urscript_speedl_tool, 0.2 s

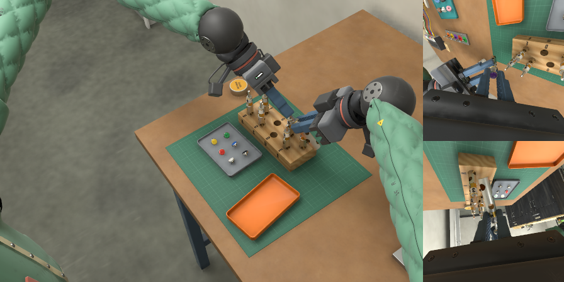R 105 722 616, -63 67 40, -53 0 -85, 13. L 75 692 634, 57 74 -36, -16 52 84, 15. Camera 869, -9 77 63, 99 11 0

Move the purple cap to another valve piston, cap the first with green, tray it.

speedl(in_tool([0.000, 0.000, 0.000, 0.00, 0.00, 0.00]), a=5) # right
rq_move(255) # right
speedl(in_tool([0.001, 0.000, 0.002, -0.02, 0.03, -2.08]), a=5) # left
rq_move(255) # left
